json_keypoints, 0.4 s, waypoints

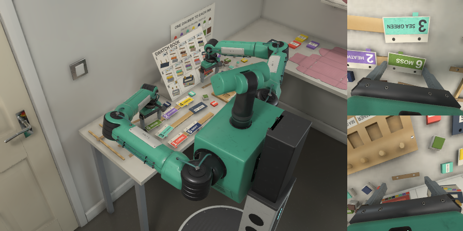R 540 -591 862, -1 0 -100, 25 97 0, 106. L 594 -110 820, 0 0 -100, 19 98 0, 99. Base. Camera -286 839 2055, 45 -58 -68, -79 -61 0
{"right": {"points": [540.6, -590.7, 981.8, 524.1, -651.9, 861.9, 555.7, -529.5, 861.7]}, "left": {"points": [594.5, -109.7, 939.9, 605.5, -51.4, 819.7, 583.3, -168.6, 820.0]}, "base": [0.0, 0.0, 0.000]}

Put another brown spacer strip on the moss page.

{"left": {"points": [594.3, -109.1, 949.3, 605.1, -52.3, 829.1, 583.4, -166.7, 829.4]}, "base": [0.1, 0.1, 0.000]}
